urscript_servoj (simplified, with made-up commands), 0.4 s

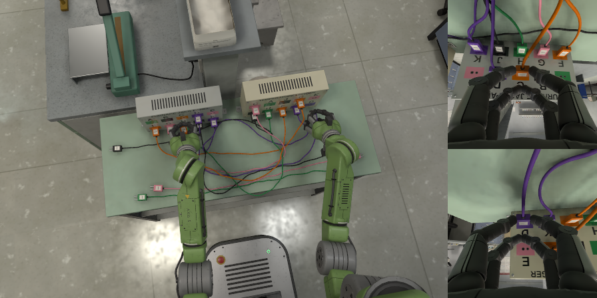R joints 15 -25 70 61 29 -71 -82, 628 -310 919, 73 -6 -68, 8 100 0, 18, tips 18 -15 146, 18 19 146, -18 4 146, -18 -7 146. L joints -6 -24 74 65 16 -83 -56, 637 169 978, 72 5 -69, -7 100 0, 18, tips 19 17 146, 18 -17 146, -18 -6 146, -18 5 146. Torso joints 698. Base. Camera 280 91 2014, 25 -4 -97, -17 -99 0
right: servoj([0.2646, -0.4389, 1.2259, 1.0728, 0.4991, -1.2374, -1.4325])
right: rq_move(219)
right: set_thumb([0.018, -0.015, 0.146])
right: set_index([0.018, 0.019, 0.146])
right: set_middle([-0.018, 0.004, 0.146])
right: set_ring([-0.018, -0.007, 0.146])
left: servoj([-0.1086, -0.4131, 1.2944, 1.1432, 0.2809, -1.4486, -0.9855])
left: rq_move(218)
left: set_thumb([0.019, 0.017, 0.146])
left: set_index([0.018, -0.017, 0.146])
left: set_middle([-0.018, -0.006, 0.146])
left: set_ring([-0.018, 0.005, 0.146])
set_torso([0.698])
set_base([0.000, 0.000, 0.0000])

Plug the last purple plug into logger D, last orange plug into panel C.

right: servoj([0.2879, -0.3836, 1.1934, 1.0289, 0.5763, -1.2344, -1.5392])
right: rq_move(250)
right: set_thumb([0.018, -0.005, 0.142])
right: set_index([0.018, 0.003, 0.140])
right: set_middle([-0.018, -0.011, 0.138])
right: set_ring([-0.018, 0.009, 0.138])
left: servoj([-0.0777, -0.4134, 1.2806, 1.1466, 0.3482, -1.4159, -1.0977])
left: rq_move(248)
left: set_thumb([0.019, 0.005, 0.141])
left: set_index([0.018, -0.002, 0.140])
left: set_middle([-0.018, 0.009, 0.139])
left: set_ring([-0.018, -0.010, 0.138])
